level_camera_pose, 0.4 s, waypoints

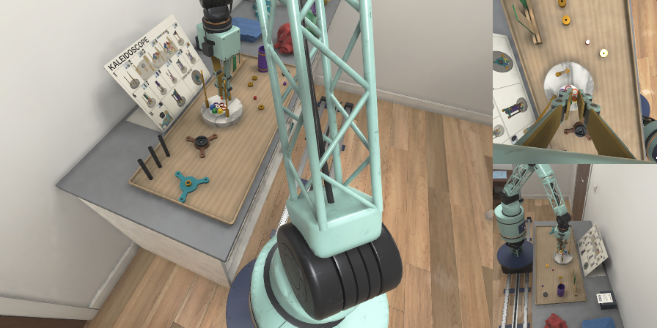R -87 588 760, 0 100 -1, 73 -1 -68, 14. Base. Camera 718, 0 82 57, 100 0 0
R478647440500600499573499432014 B500500500

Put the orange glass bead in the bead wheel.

R478656440500600500573500432010
